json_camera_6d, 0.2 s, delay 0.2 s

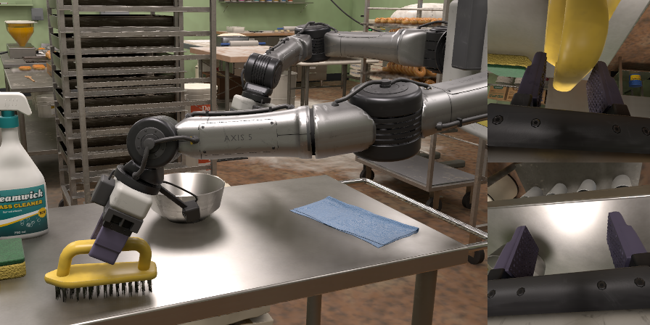R 2 -50 1400, -25 95 17, 90 17 41, 80. L -204 121 863, -46 87 15, 20 26 -94, 48. Base. Camera 423, 1 -96 -26
{"right": {"position": [0.002, -0.050, 1.400], "rotation": [-0.360, -0.252, 0.898, 0.898, 0.167, 0.407], "gripper": 0.080}, "left": {"position": [-0.204, 0.121, 0.863], "rotation": [0.863, 0.409, 0.297, 0.200, 0.264, -0.944], "gripper": 0.048}, "base": [0.000, 0.000, 0.000]}

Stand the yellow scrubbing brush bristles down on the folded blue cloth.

{"right": {"position": [0.002, -0.050, 1.400], "rotation": [-0.360, -0.252, 0.898, 0.898, 0.167, 0.407], "gripper": 0.080}, "left": {"position": [-0.211, 0.133, 0.865], "rotation": [0.862, 0.410, 0.297, 0.200, 0.263, -0.944], "gripper": 0.048}, "base": [0.000, 0.000, 0.000]}
